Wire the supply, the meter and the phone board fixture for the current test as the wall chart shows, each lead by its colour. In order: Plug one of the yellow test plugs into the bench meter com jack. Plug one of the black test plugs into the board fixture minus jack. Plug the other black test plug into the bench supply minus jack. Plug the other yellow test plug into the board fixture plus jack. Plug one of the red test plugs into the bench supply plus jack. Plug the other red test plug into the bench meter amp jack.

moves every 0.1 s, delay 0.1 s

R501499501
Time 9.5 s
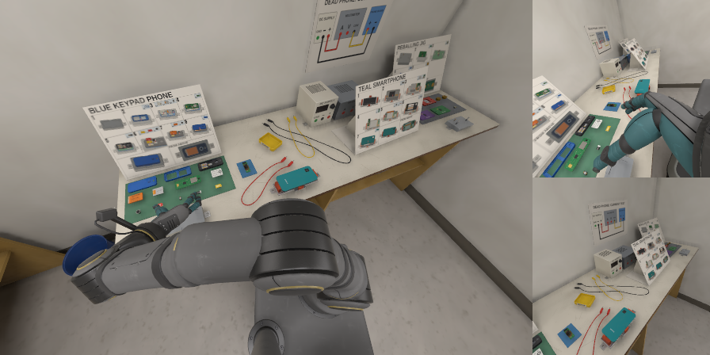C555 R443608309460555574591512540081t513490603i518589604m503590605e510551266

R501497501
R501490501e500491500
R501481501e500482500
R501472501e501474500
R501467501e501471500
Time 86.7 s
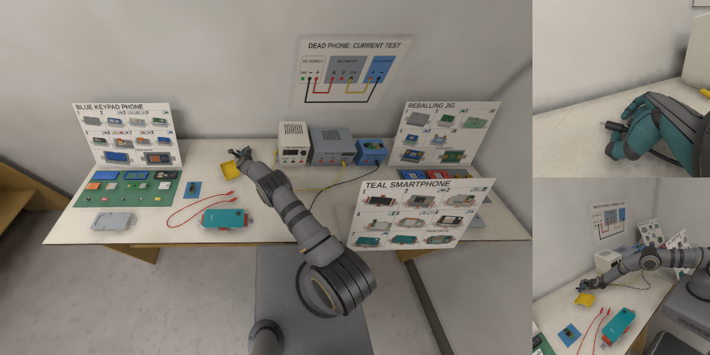C556 R466687417441563550564500577015t514520590i514559591m505537563e507614315

Rt501504500i501495500
hold
Rt500504500i500495500
Ri500495500
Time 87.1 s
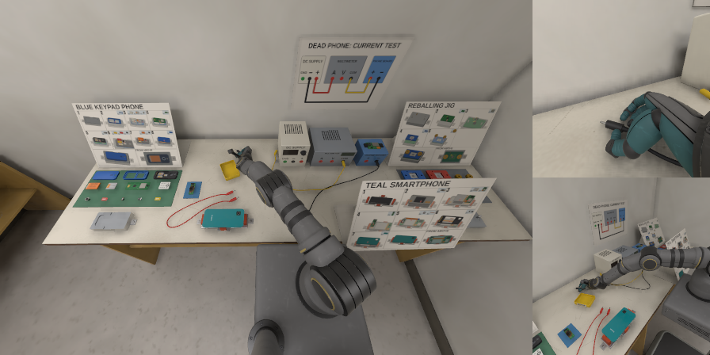C556 R466687417441563550564500577010t515523590i515554591m505537563e507614315

hold
Rt500497500i501495500
Ri501495500
Ri501495500
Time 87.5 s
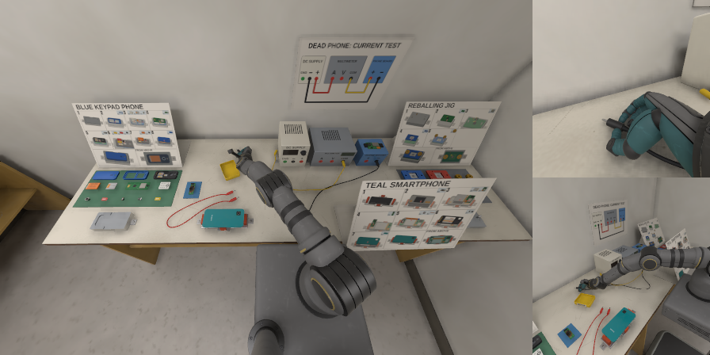C556 R466687417441563550564500577007t514523590i515549592m505537563e507614315

R501500500i500495500
Ri500495500
Rt500505499i500497498m500500499
Rt501514495i502490492m500500497
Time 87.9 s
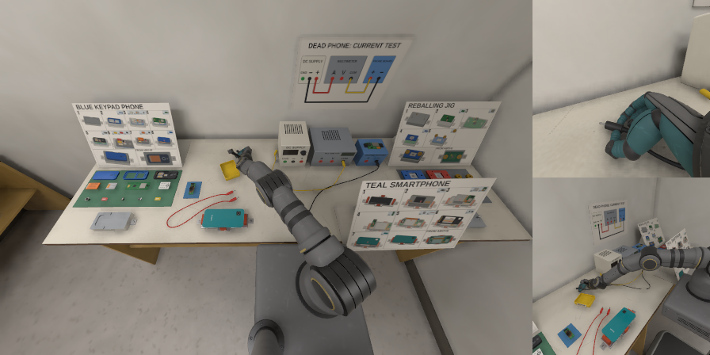C556 R466687417441563550564500577007t514521590i516544592m505537563e507614315

Rt502521491i504485487
Rt502520489i504483486m500500497
R502497499t502521488i504481485m500500497
R505492497t503521488
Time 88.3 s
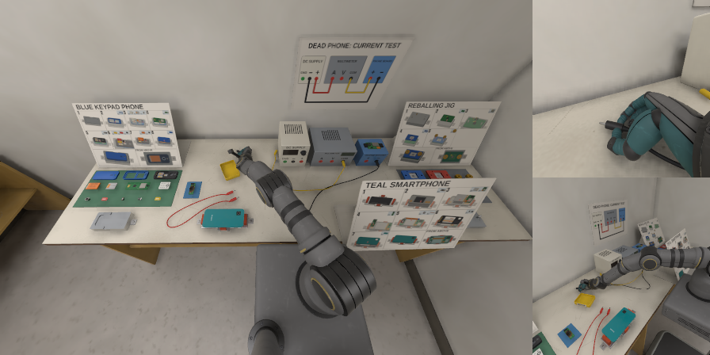C556 R466687417441563550564500577003t514525590i516545592m505538560e507614316

R512483492500501500500i505480484m500500497
R521473485t502516490i504482486
R532466476500502501500t502512494i503486490m500500498
R540461468499503501500t502510494m500500498
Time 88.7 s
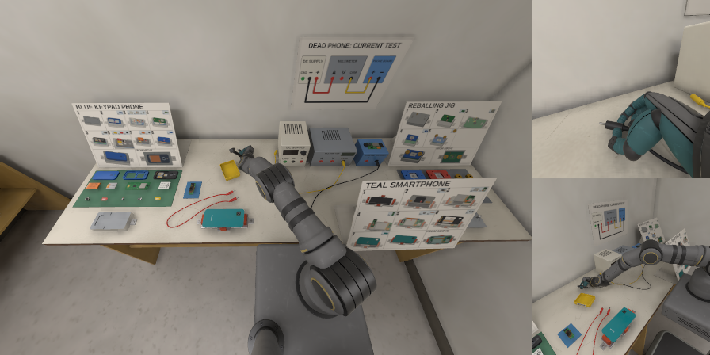C556 R470682414441563550565500576002t514526591i516545593m505538556e507606315

R546459462499503501500t502513493i504485489m500500498
R548459458498503501500t502515491i504483487m500500498
R550460457498504501500t502517490i504482485m500500498
R550462456498505501500t503519489i505480484
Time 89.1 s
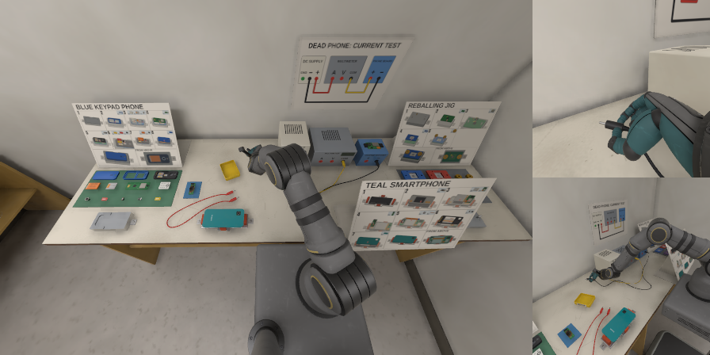C556 R484670403442563552567501574003t515526591i516545592m505538554e513585312

R551464455498508502500t503520488i505480483
R550467455497510502500
R546474456496515503500
R539483458495519504500
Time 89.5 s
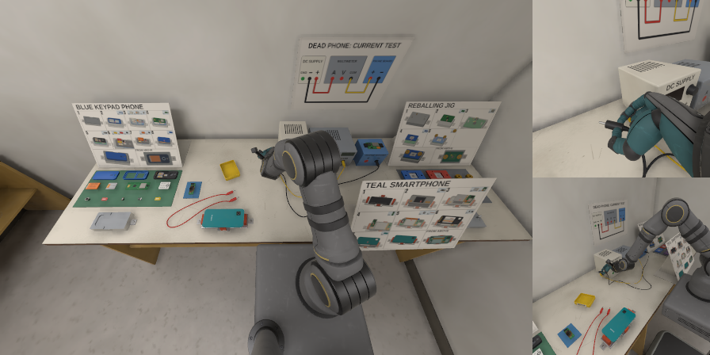C556 R499659389445563555573504568002t515526591i516545592m505538553e522568304

R530494465494522505500
R523501473493524505500
R522503480492525506500
R524501484492525506500
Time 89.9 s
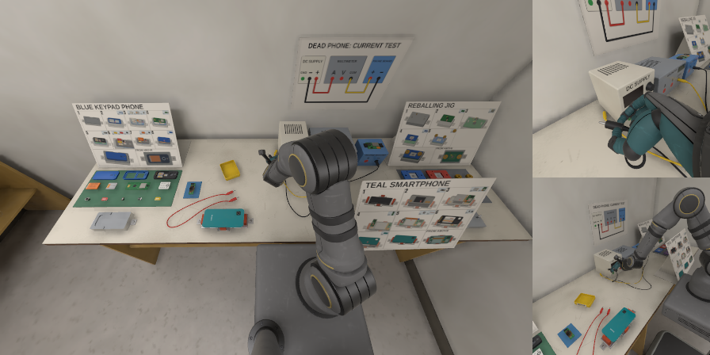C556 R508657379455564562586512550002t515526591i516545592m505538553e523560295

R525499486492525507500
R526499485493525507500
R530500478494524508500
R536502469495522509500
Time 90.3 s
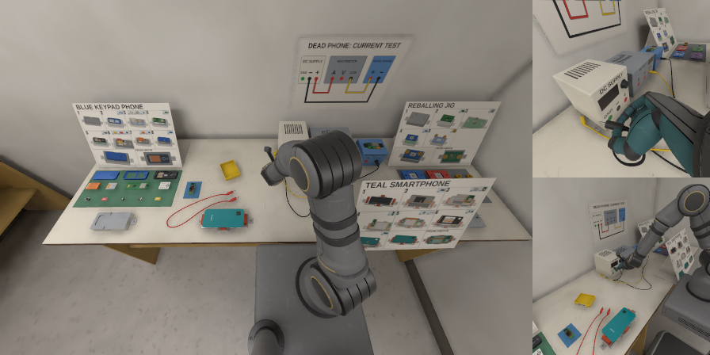C556 R516657374468566568595522524002t515526591i516545592m505538553e523559292

R544506460497519509500
R548511458499516509500
R547523471501513509500
R541535491502510508500
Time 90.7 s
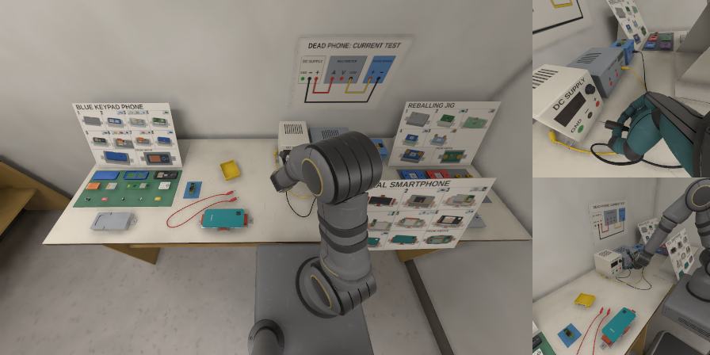C556 R530659363475565572595531504002t515526591i516545592m505538553e527555288

R528544517501507506500t502516491i504482486m500500499e491528541
R513544538501505504500t501512493i503486489m500501498
R500538546t501510494i503487490m500501499
R493529545t501513493i503485489
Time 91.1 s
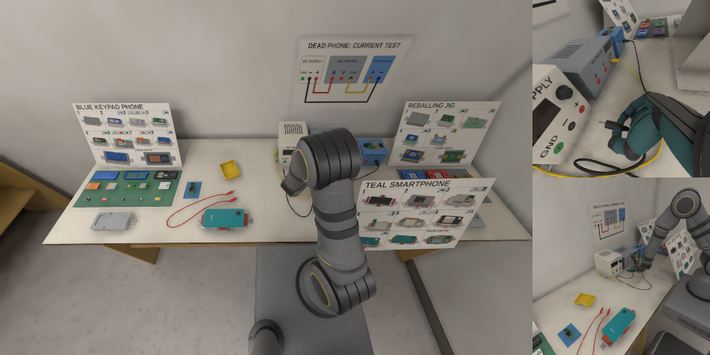C556 R538671368477562575593538497003t515526591i516545593m505538552e526561297

R491520536t502515492i504483487m500500501
R491512527t502517490i504482485
R493507519t503519488i505480483
R495504512t502515491i504483487
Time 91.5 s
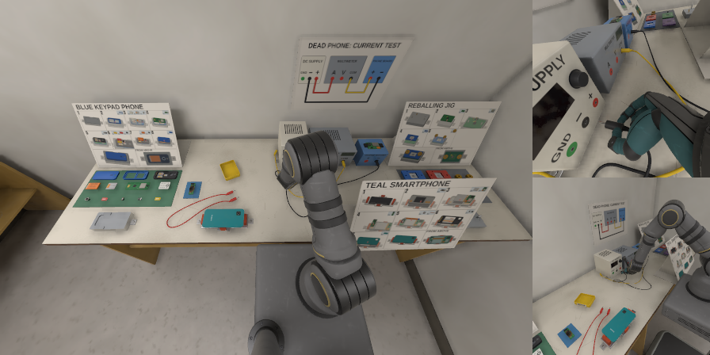C556 R535677379477562575593538496003t514526591i516545592m505538552e523570306

R497502508t501511494i503487490m500500499
R499501504t501508496i503489493
hold
Ri503489492m500500501
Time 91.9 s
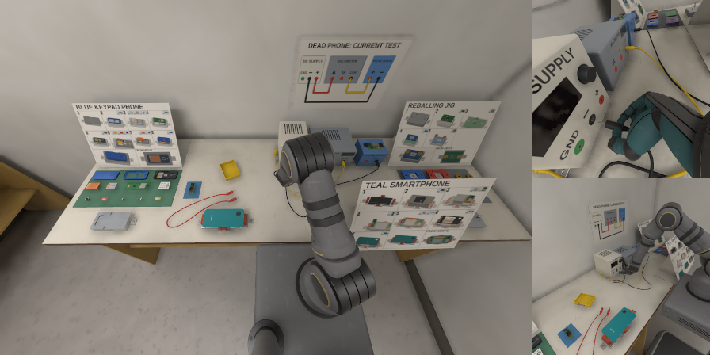C556 R534678381477562575593538497003t515526591i516545592m505538552e522573308

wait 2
R502500503498500501500
R503499507496500501500
R503499510
R502499512
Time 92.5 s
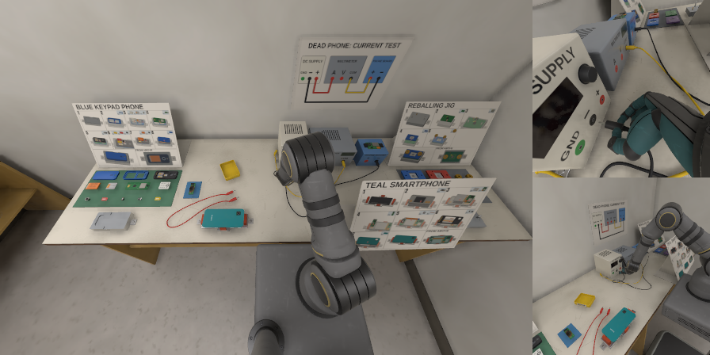C556 R534678382477563574592538496003t515526591i516545592m505538553e522573308

R501500510
R500500508
R500500505
hold
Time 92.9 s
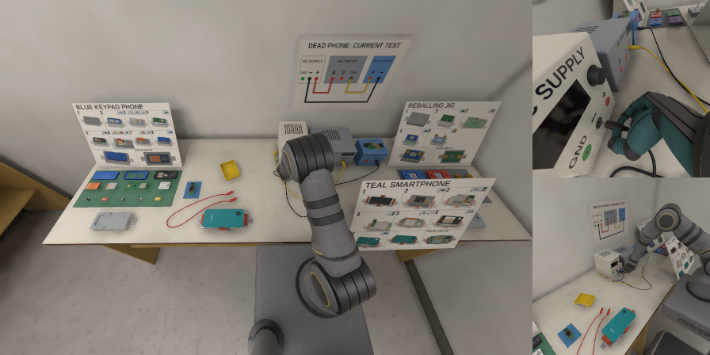C556 R535678385477565573592538495003t515526591i516545592m505538553e522574309

hold
Rt501511494i503487491
Rt501513493i503485489
Rt502515492i504483488
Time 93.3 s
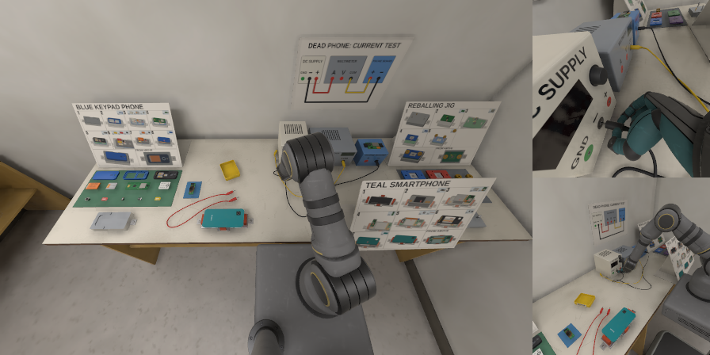C556 R535678386477565573592538495003t515526591i516545592m505538553e522574309

Rt502517490i504482485
Rt503519489i505480484
Rt503520488i505480483
hold
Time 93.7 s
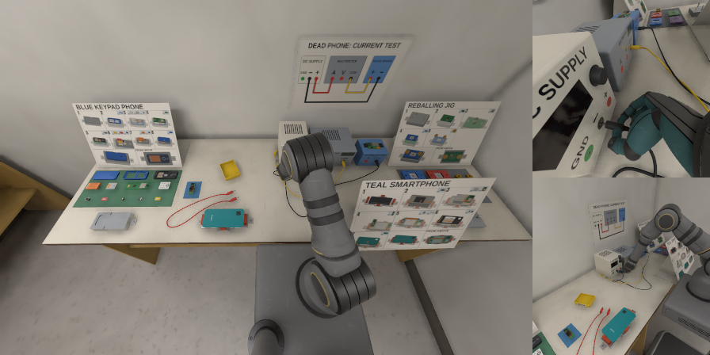C556 R535678386477565573592538495003t514526590i516545592m505538553e523574309

R500500502
R500500504499501500500
R499499506498503500500
R499499507498505500500
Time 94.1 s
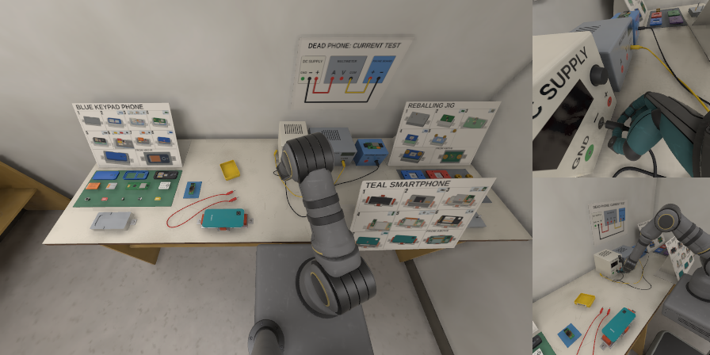C556 R535678386477565573592538495003t514526591i516545592m505538553e522574309

R498499508497507500500
R498499508497507500500
R498499509
R499500510499503500500
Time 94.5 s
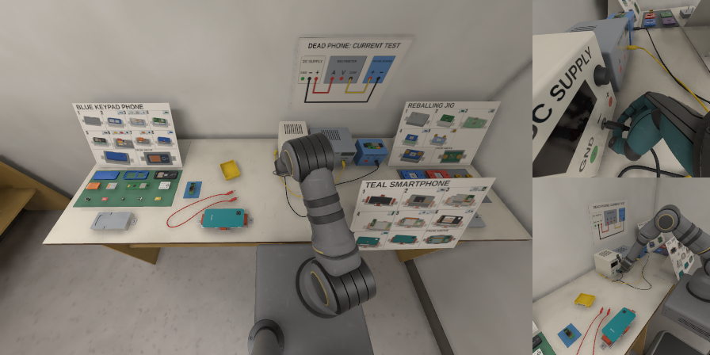C556 R534678388482567572592538487003t514527590i515546593m505538553e523575310

R499500511
hold
R500500509
R501500506501499500500
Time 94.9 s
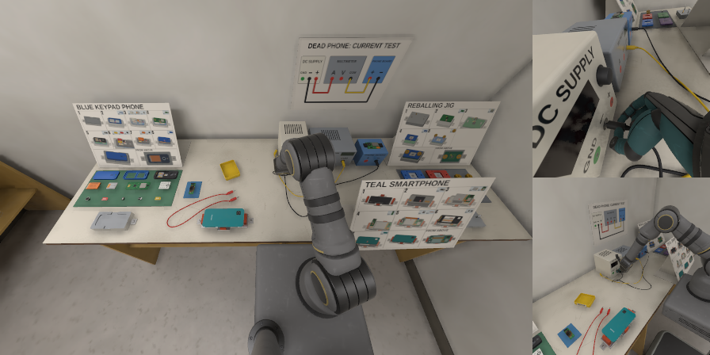C555 R534678389483567572591538486002t513528590i515546593m505538553e524576312

R502501504501497500500
R502501502
R502501501
R502501503
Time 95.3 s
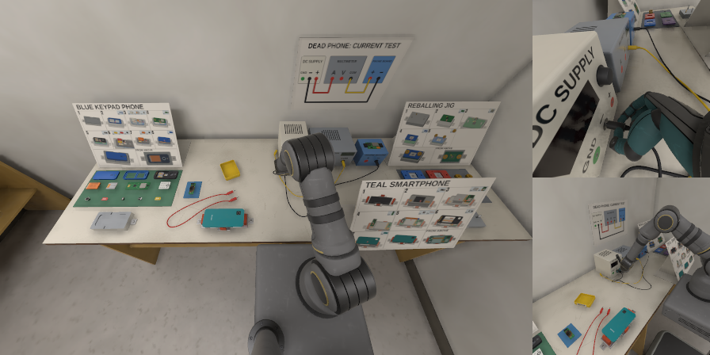C556 R534678388482567572592538488002t513527590i515546593m505538553e523575311

R502500504
R502500505
hold
hold
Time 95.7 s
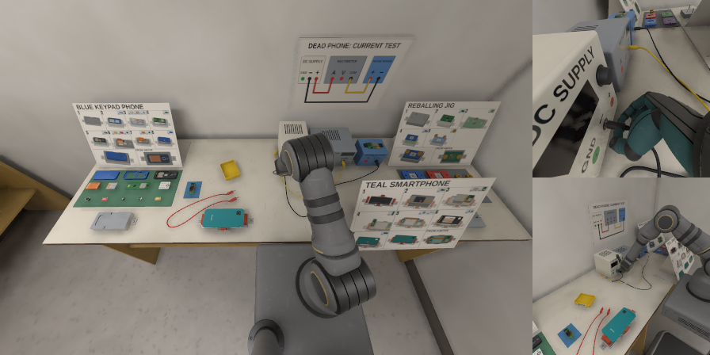C556 R535678388481567572592538488002t513527590i515546593m505538553e523575311

hold
R501500504499502500500
R500500504499503501500
R500500506498503504500
R500500508499503507500
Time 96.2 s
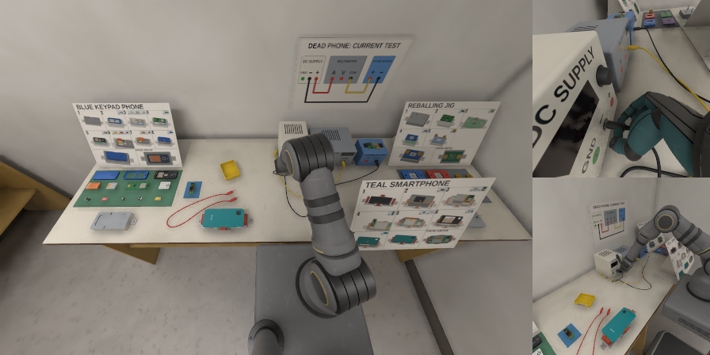C556 R534678388482567572592538487002t513527590i515546593m505538553e524575311

R500500510499502509500
R501500511500501510500
R501500511500500511500
R501500508500500510500
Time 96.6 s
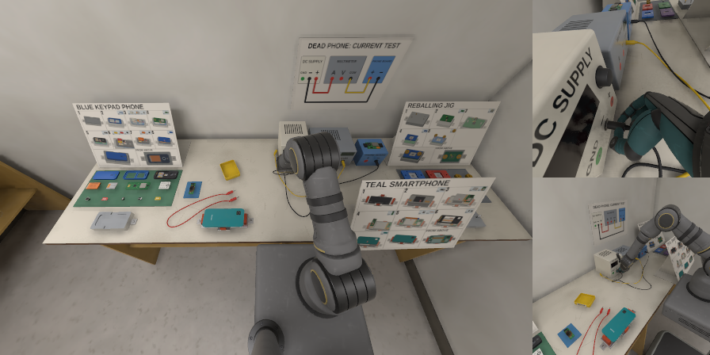C555 R534678389479566572588545485002t513527590i515546593m505538553e526575312

R501500505500499508500
R502500502
R502500500
R502500499
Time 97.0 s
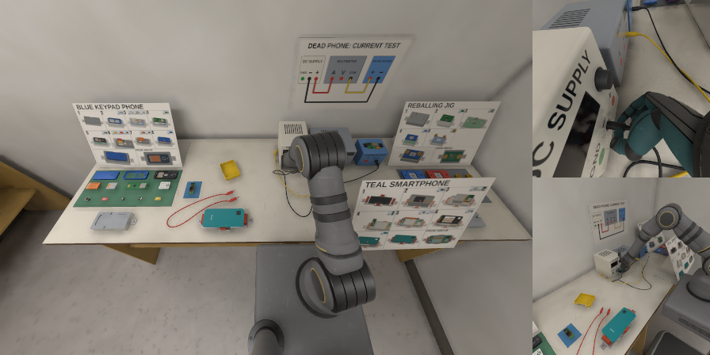C556 R534678390472564572584553485002t512527590i515546593m505538553e529574311

R501500501e496500499
R501500502e497502500
R501500503e498502501
Re500501501
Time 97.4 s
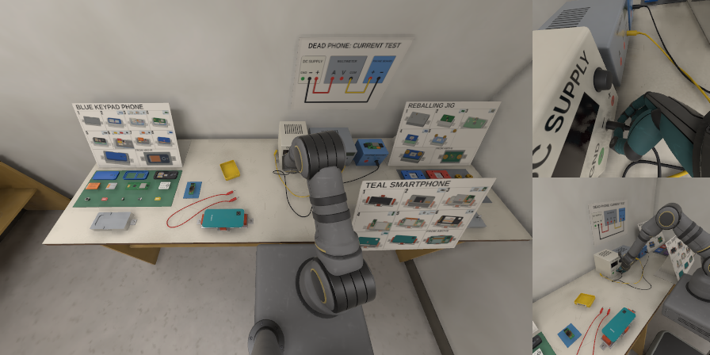C556 R534678389472564572583553486002t513527590i515546593m505538553e528573310

hold
hold
hold
Rt502511495i502488493
Rt500501500i500499500
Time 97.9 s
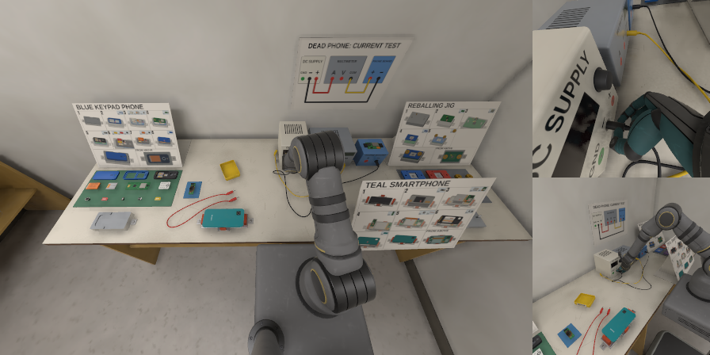C556 R534678389472564572583553486002t513527590i515546593m505538553e528573311

Rt500499500i500501500
Rt500498500i499502500
Rt501497500i500502500
Rt500497500i499502500
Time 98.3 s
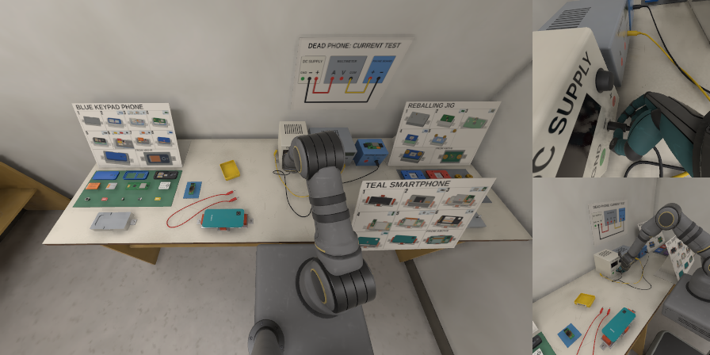C556 R534678389472564572583553485005t512526590i515548593m505538553e528574310

Rt501495500i499507499m500499503
Rt501498500m500500505
Rt502501500i500504499m500500505
R501500500t502503500m500499504
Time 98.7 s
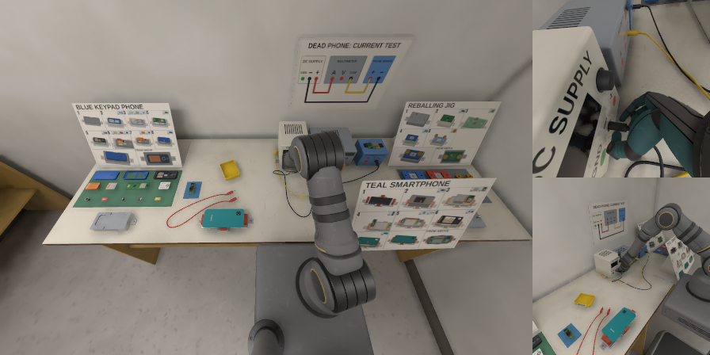C556 R534678389472564572583553485012t513522590i514554592m505538556e528574311

Rm500499503
Rm500500503
Rt500501500m500500504
Rm499500505
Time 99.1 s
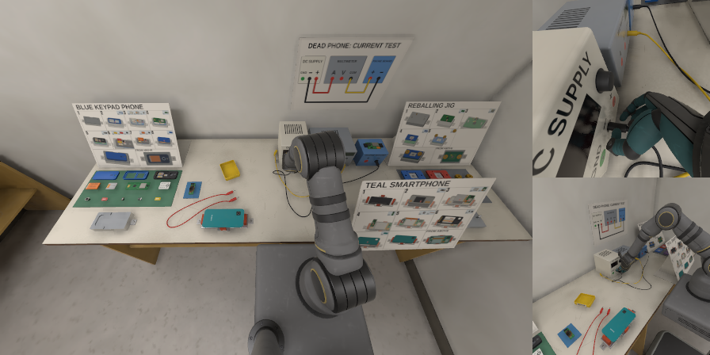C556 R534678389472564572583553485009t515524590i515555592m506537559e528574311

Rm499500505
Rm499500505
Rm500500505
R500500498t499495500i499504499
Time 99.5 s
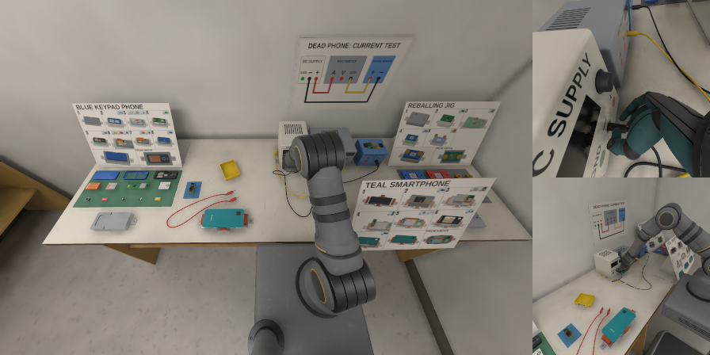C556 R535678389472564572583553485008t515525590i515555592m505536563e528574311

R500500495
R499497487499500499500
R498492477496500496500t500498500m500501500
R495486472492500493500
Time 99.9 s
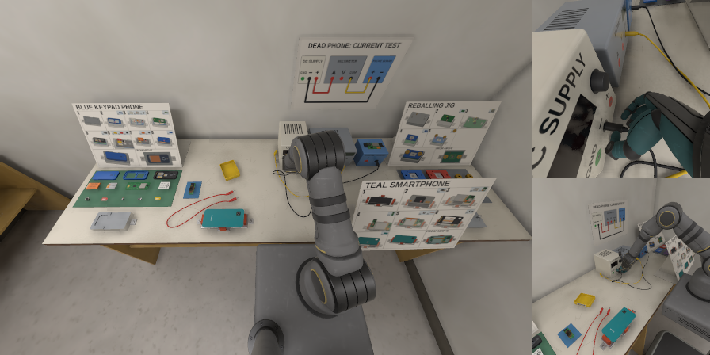C556 R534678387472564571584553485015t514520590i514558591m505536566e527573310

R490482473487500489500m500500497
R484481482483500487500m500500498
R476483495481500486500
R471488508480499486500m500500499
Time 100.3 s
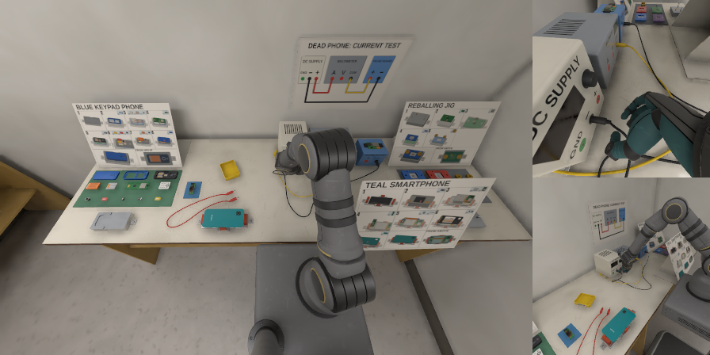C556 R531673380480575563589541479015t514520590i514559591m505537564e529568306

R468493517480499485500m500500499
R468498521480500485500
R469502523480500486500
R472508522481500487500
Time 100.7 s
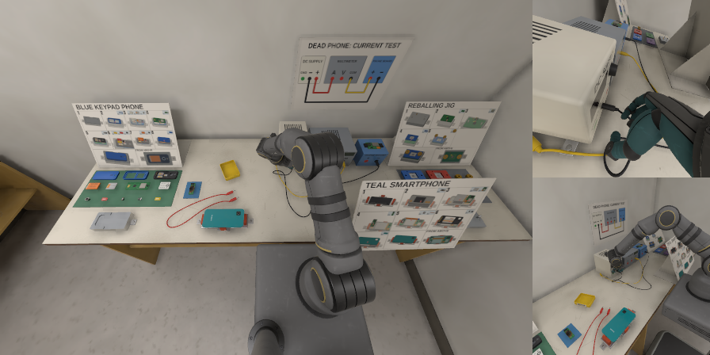C556 R522671384493589545594521473015t514520590i514559591m505537563e527575311

R478514519483500488500
R484518514487500490500
R490519509492500493500
R495517505496500496500
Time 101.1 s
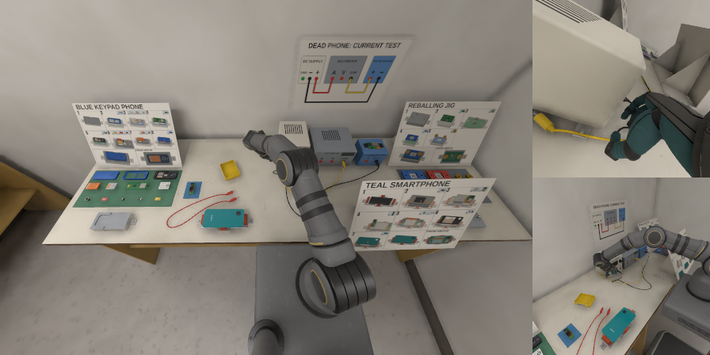C556 R516676389505596528596503471015t514520590i514559591m505537563e520593318

R498513503
R500508501
R501504501
hold
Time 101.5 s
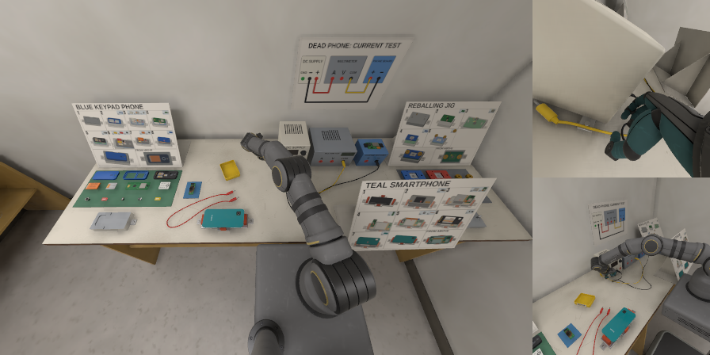C556 R515680390507596525596500471015t514520590i514559591m505537563e518602320

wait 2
R500504500499499500500
R500508500
R500513500
R500516500
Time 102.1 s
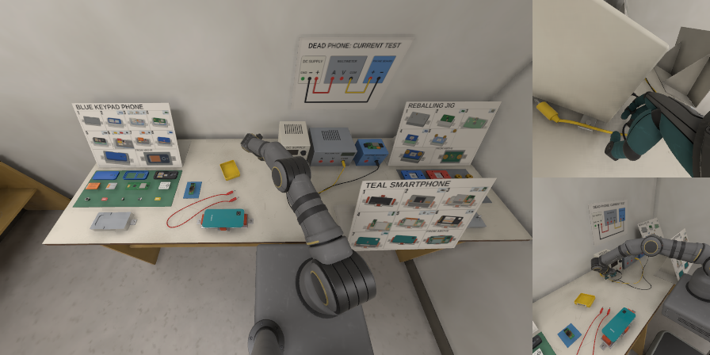C556 R515681390507597525596500471015t514520590i514559591m505537563e518603320

R500516500
R500514500
R500510500
R501507500
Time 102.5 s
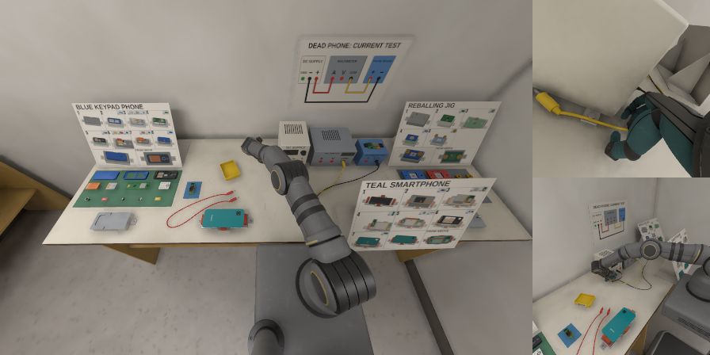C556 R515686390507597525596500472015t514520590i514559591m505537563e517608320

hold
hold
hold
Rt500502500i500498500
Rt501505500i501496500
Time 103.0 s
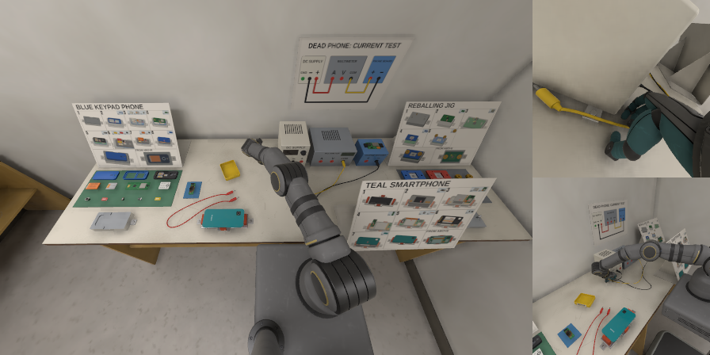C556 R515688390507597525596500472015t514520590i514559591m505537563e517609320

hold
Ri500496500
Ri500496501
Rt500502501i500496501
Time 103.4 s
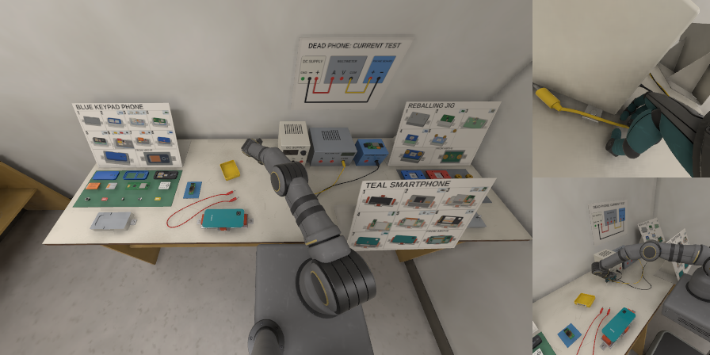C556 R515688390507597525596500472009t515524590i515554591m505537563e517609320

Ri501495500
Rt500503500i501495500
Ri501495500
Rt499503500i500495500
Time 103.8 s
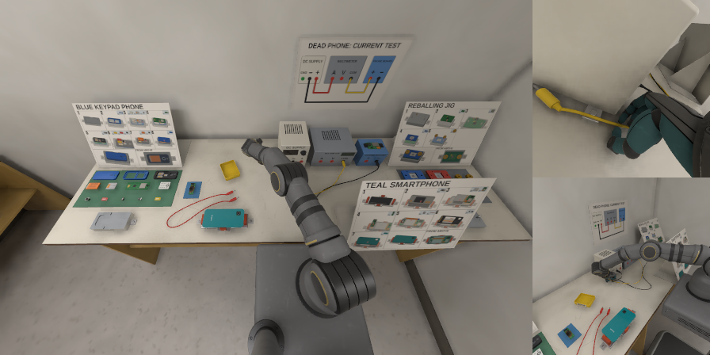C556 R515688390507597525596500472004t515527590i516549592m505537563e517609320

Ri500495500
Rt499503501i500495500
Rt500504500i501495499
Rt500504500i501495499
